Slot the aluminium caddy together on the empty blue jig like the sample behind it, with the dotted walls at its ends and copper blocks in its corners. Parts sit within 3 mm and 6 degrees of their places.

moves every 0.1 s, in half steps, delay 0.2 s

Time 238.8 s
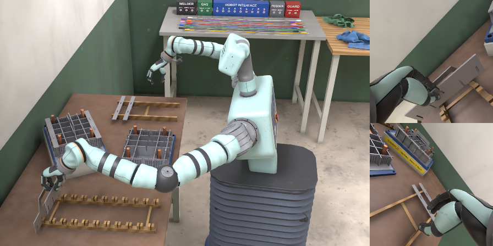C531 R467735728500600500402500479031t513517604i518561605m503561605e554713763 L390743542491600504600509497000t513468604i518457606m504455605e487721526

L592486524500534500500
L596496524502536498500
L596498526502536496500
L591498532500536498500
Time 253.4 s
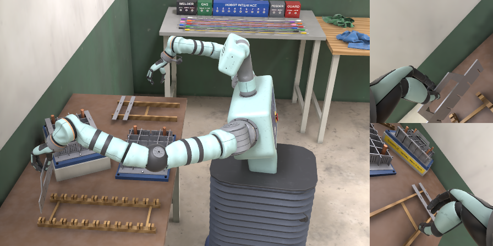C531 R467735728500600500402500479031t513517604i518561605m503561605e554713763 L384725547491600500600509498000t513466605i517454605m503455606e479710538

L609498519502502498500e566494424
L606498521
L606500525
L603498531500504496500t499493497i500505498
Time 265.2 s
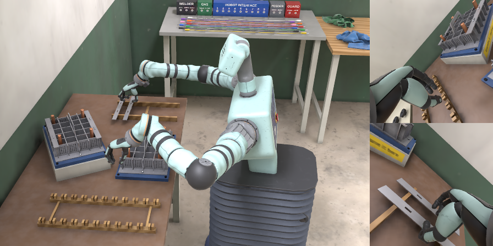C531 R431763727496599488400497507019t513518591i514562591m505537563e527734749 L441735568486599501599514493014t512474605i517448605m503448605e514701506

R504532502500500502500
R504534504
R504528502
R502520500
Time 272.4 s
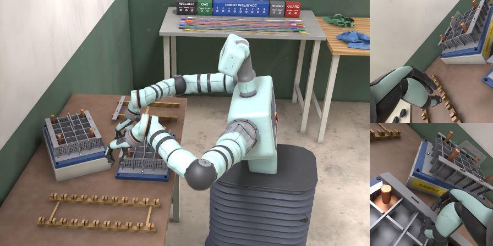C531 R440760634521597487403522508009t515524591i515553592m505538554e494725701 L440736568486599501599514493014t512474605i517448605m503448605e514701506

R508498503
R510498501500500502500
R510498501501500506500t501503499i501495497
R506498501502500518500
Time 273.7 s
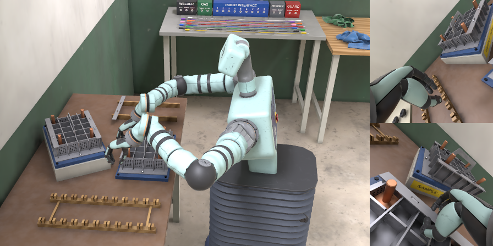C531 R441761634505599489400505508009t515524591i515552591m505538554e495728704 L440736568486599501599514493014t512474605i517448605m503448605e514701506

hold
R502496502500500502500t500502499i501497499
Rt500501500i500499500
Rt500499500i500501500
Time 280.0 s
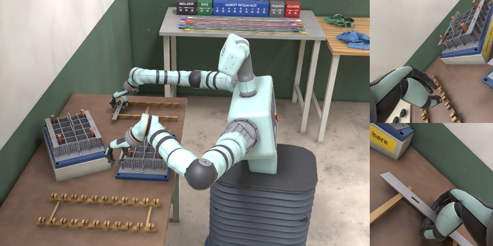C531 R419773729496599488400497508011t514522590i515555591m505537562e517737740 L441736569486599501599514493014t512474605i517448605m503448605e514701506

Rt500501499i500499499m500500499
Rt500503498i500497498m500500497
hold
Rt501503499i501496498m500500497
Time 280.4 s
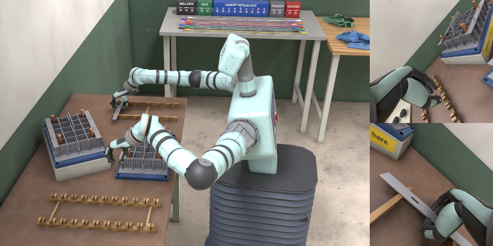C531 R419773729496599488400497508009t514523590i515553592m505537562e517737740 L441736569486599501599514493014t512474605i517448605m503448605e514701506

Rm500500497
Ri501495499
Rt500503499m500500497
hold
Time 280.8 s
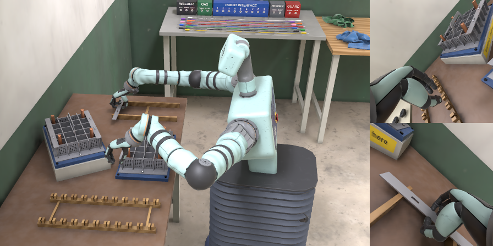C531 R419773729496599488400497508008t515524590i515553591m505537558e517737740 L441736569486599501599514493014t512474605i517448605m503448605e514701506

hold
hold
R502496498
hold
hold
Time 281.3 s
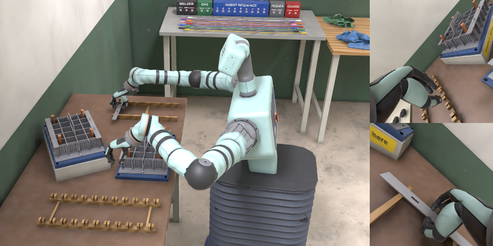C531 R419773729496599488400497508008t515524590i515552592m505537555e517737740 L441736568486599501599514493014t512474605i517448605m503448605e514701506

hold
R504486500
R504476500
R502480500
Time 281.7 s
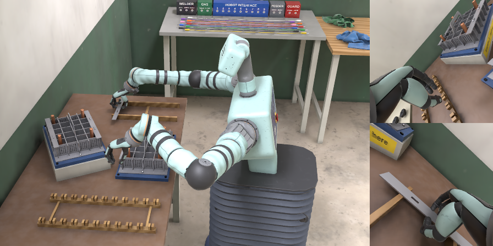C531 R419773728496599488400497508008t515524590i515552592m505537555e517737740 L441736569486599501599514493014t512474605i517448605m503448605e514701506

hold
hold
hold
R504476500
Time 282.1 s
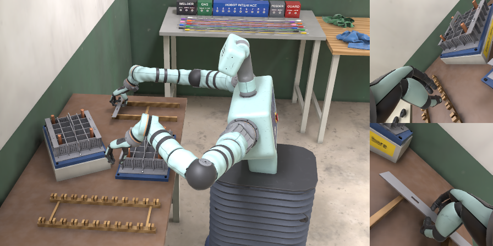C531 R419770728496599488400497508008t515524590i515552592m505537555e517735740 L441736568486599501599514493014t512474605i517448605m503448605e514701506

R504452500
R502428500502500502500
R504410496
R512404485502500500500
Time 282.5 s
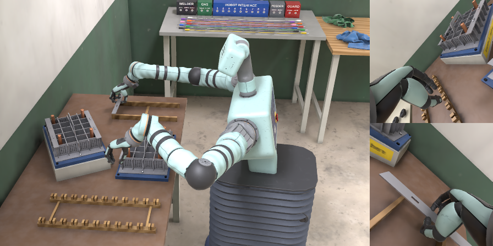C531 R419763728496599489400497508008t515524590i515552592m505537555e516733741 L440735569486599501599514493014t512474605i517448605m503448605e514701506

R521412470
R538440446500500498500
R552472425500500496500
R559490416501500494500
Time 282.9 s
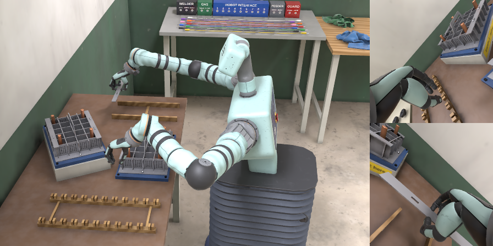C531 R422745724495599490400496508008t515524590i515552592m505537555e516725742 L440736569486599501599514493014t512474605i517448605m503448605e514701506

R559496412499500492500
R559498412
R559498412499500494500
R559498412499500492500
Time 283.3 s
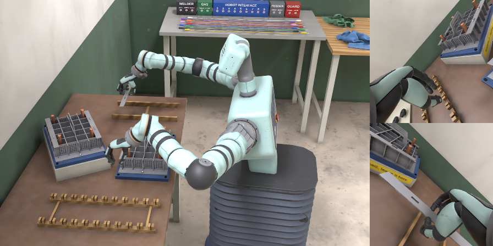C531 R434743705498600491400499508008t515524590i515552592m505537555e518723745 L441736569486599501599514493014t512474605i517448605m503448605e514701506

R559498412497498492500
R559498412497498492500
R559498412
R559498412499500494500
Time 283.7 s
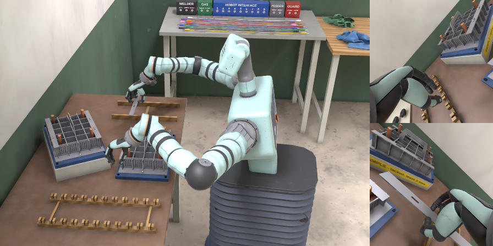C531 R447743686503599490400503508008t515524590i515552592m505537555e516720744 L441736568486599501599514493014t512474605i517448605m503448605e514701506

R559498414499500492500
R561498414499500492500
R561498414499500494500
R559496412499498494500
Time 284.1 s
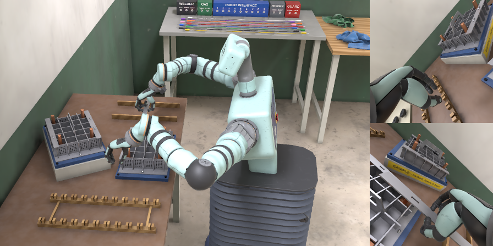C531 R459743667507599490401508509008t515524590i515552592m505537555e510715738 L441736568486599501599514493014t512474605i517448605m503448605e514701506

R559496414499498494500e462476438
R559496416499500494500
R559498416499500494500
R554510423499500492500
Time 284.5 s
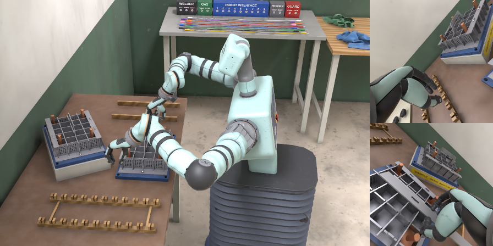C531 R472743647511599490401512508008t515524590i515552592m505537555e502708726 L440736568486599501599514493014t512474605i517448605m503448605e514701506

R545522434499500492500
R526540460499500492500e484530462
R509552489499498494500
R502550502496498496500
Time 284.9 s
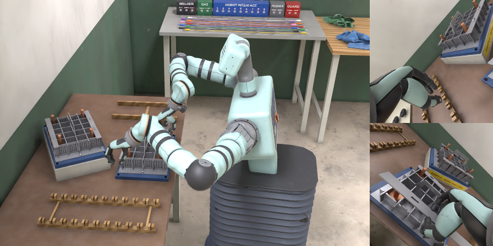C531 R483747631516598490402517509008t515524590i515552592m505537555e496702710 L441736568486599501599514493014t512474605i517448605m503448605e514701506

R502540504498500496500
R502520502t500502500i501495497m500501499
hold
hold
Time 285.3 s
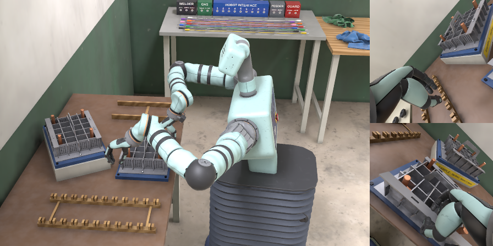C531 R483758631520597489403521508008t515524590i515552592m505537555e495712709 L440736569486599501599514493014t512474605i517448605m503448605e514701506

hold
R502498502
hold
hold
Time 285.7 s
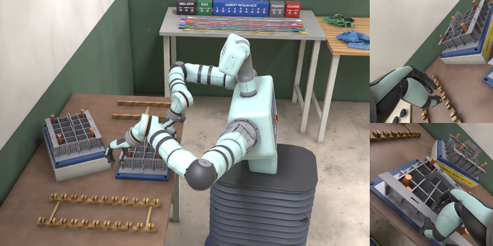C531 R483758631520597489403521508009t515523591i515552591m505538554e495712709 L441736568486599501599514493014t512474605i517448605m503448605e514701506

hold
R498502504497500490500
R495506506496502479500
R498506504497502486500t500504498i500496499
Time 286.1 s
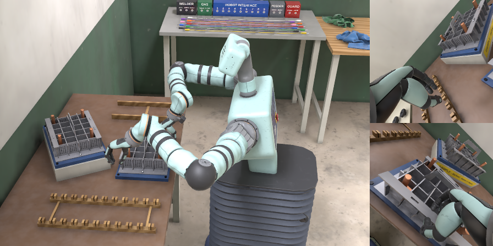C531 R483758631521597489403522508009t515523591i515552591m505538554e495712709 L441736568486599501599514493014t512474605i517448605m503448605e514701506

R500504502
hold
R504498500
R506500501
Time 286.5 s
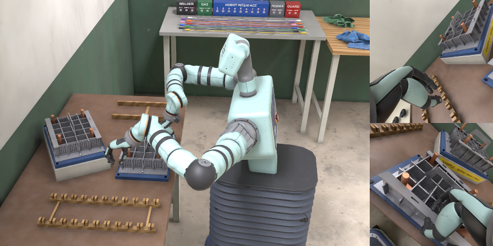C531 R482760631529595487405530508009t515524591i515552592m505538554e495715710 L440736568486599501599514493014t512474605i517448605m503448605e514701506

R508500503
R508498503500500502500
R508498501499500506500
R506498501500500518500e498506496
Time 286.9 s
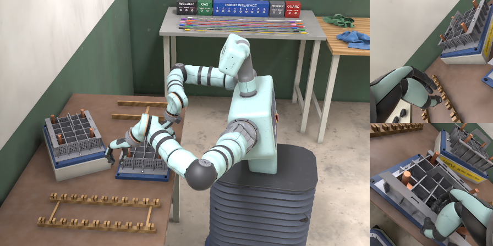C531 R483760631529595487405530508009t515524591i515552592m505538554e495715710 L440736568486599501599514493014t512474605i517448605m503448605e514701506

R504498500503500528500
R504498502502500520500
hold
hold
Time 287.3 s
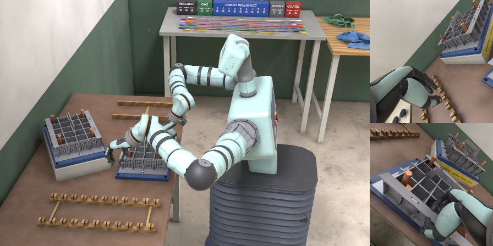C531 R483761631515598488402516509009t515524591i515552592m505538554e495715709 L441736568486599501599514493014t512474605i517448605m503448605e514701506

hold
R502498500
R502498500500500502500
R502498502499500506500
R502500502499500510500
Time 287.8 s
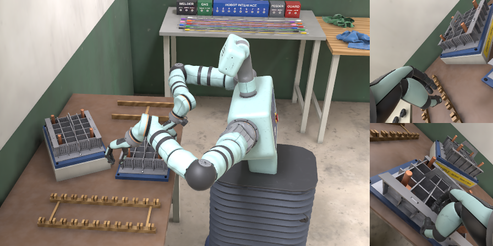C531 R483761631514598488402515509009t515524591i515552592m505538554e495715709 L440736568486599501599514493014t512474605i517448605m503448605e514701506

R502500500501500512500
R504500500501500512500
R504500500499500510500
R502500502499500510500
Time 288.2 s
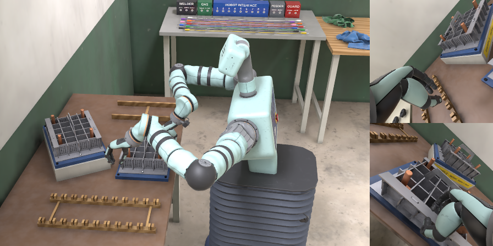C531 R482761631508599488401509509009t515524591i515552592m505538554e495715709 L441736568486599501599514493014t512474605i517448605m503448605e514701506

R502500502501498510500
R502498502499500508500
R502496502500500504500
Rt500501499i501498499
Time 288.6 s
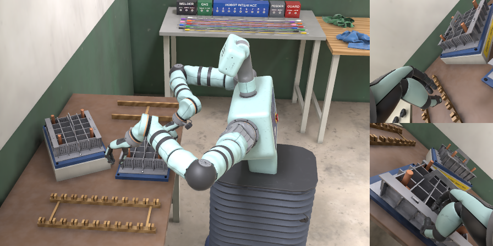C531 R482762631500599488400501508009t515524591i515552592m505538554e495715708 L441736568486599501599514493014t512474605i517448605m503448605e514701506

Rt499500500i500499500
Rt500499500i500501500
Rt500498500i500502500
Rt500497500
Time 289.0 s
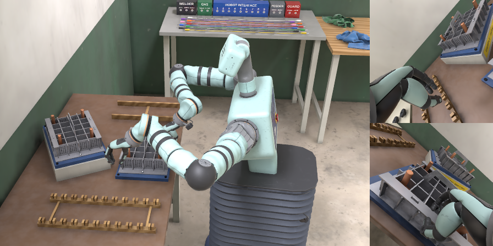C531 R482762631499599488400499508009t514524591i515553592m505538554e495715709 L440736568486599501599514493014t512474605i517448605m503448605e514701506

Rt500497500i500503500
Rt500496500i499505500m500499503
Rt500499500m500500505
Ri499503499m500500505
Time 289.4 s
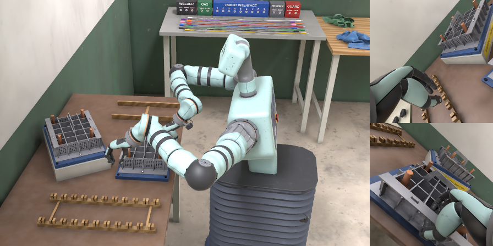C531 R482762631499599488400500508013t514521591i515555592m505538554e495715709 L441736568486599501599514493014t512474605i517448605m503448605e514701506

Rm500500505
hold
hold
R502478500t500497499i500502500
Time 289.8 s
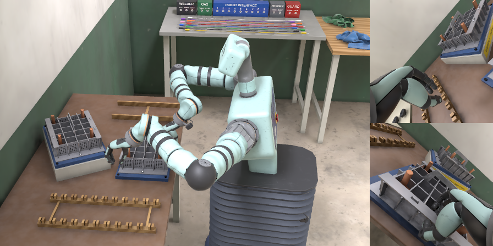C531 R482762631499599488400500508017t514519591i514559591m505537560e495715709 L441736568486599501599514493014t512474605i517448605m503448605e514701506

R502454500t499492500i499508500
R504428500t499488503i499512503e502454502
R504412504e507442507
R501412526t499494502e515444528
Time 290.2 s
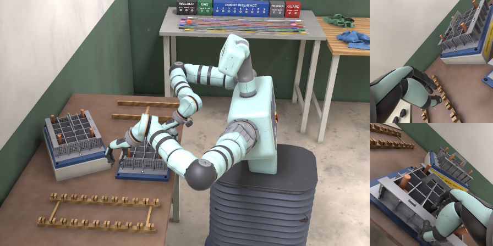C531 R482757631499599488400500508021t514516591i514562591m505537562e495711708 L440736568486599501599514493014t512474605i517448605m503448605e514701506

R501422550
R500448576
R500470597
R501482605e556522602
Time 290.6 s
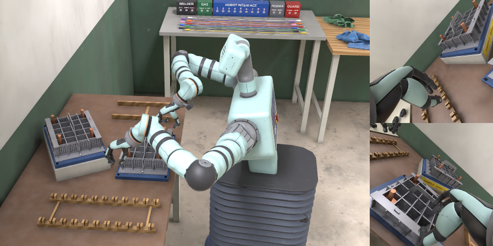C531 R482740637498599488400499508035t513507594i513572594m505537562e498699715 L441736568486599501599514493014t512474605i517448605m503448605e514701506

R501484607e564530597
R499484604e573528592
R499486604
R500486600
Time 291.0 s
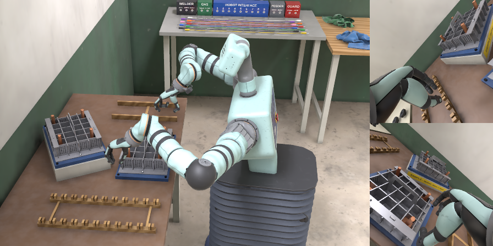C531 R482734658498599487400499508035t513507594i513572594m505537562e510701736 L440735569486599501599514493014t512474605i517448605m503448605e514701506

R500486593
R501488572
R501492548
R500496522
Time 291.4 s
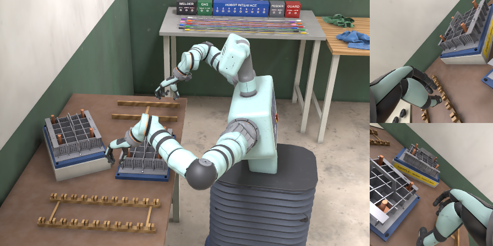C531 R481732680499599487400500508035t513507594i513572594m505537562e529705753 L441735569486599501599514493014t512474605i517448605m503448605e514701506

R501496506
hold
R502498500500500502500
hold
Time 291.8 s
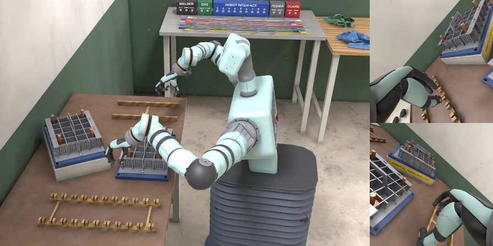C531 R481731687499599488400500508035t513507594i513572594m505537562e536705756 L441736569486599501599514493014t512474605i517448605m503448605e514701506

hold
hold
hold
hold
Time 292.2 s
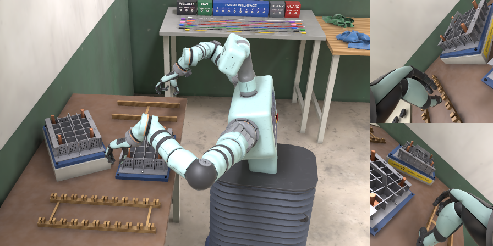C531 R481731687498599488400499508035t513507594i513572594m505537562e536705756 L441735569486599501599514493014t512474605i517448605m503448605e514701506

hold
hold
hold
hold
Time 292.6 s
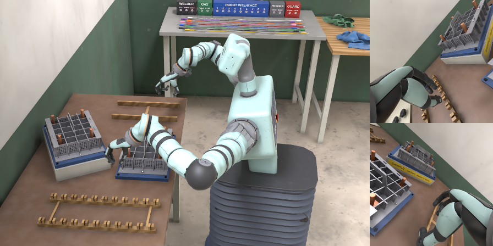C531 R481731687498599488400499508035t513507594i513572594m505537562e536705756 L441736568486599501599514493014t512474605i517448605m503448605e514701506

hold
hold
hold
hold
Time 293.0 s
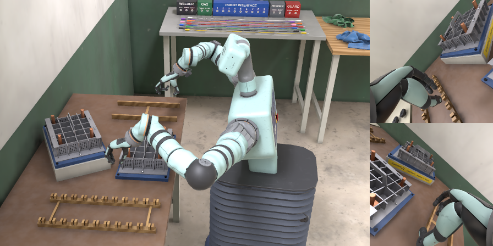C531 R481731687498599488400499508035t513507594i513572594m505537562e536705756 L441736569486599501599514493014t512474605i517448605m503448605e514701506

done
